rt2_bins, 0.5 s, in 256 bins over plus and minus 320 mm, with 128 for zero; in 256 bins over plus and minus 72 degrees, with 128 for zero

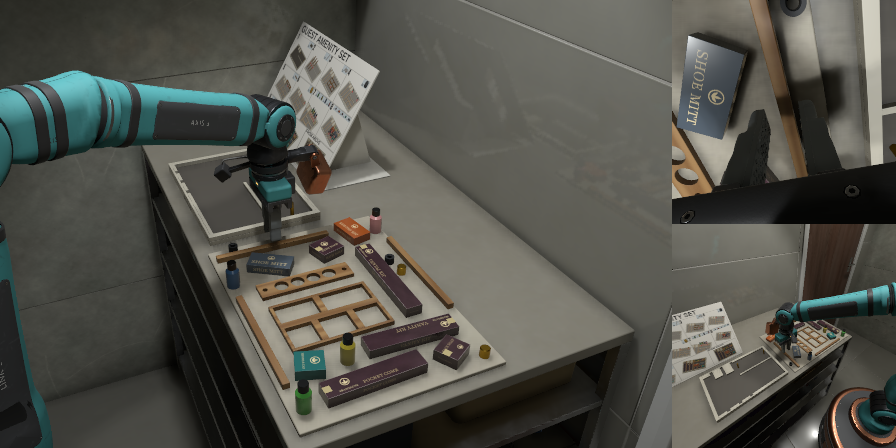R 525 342 53, 0 0 -100, -11 99 0, 25. Camera 311 -718 744, 26 81 -53, 95 -31 1

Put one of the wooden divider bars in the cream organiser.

0 129 128 118 128 128 128 198
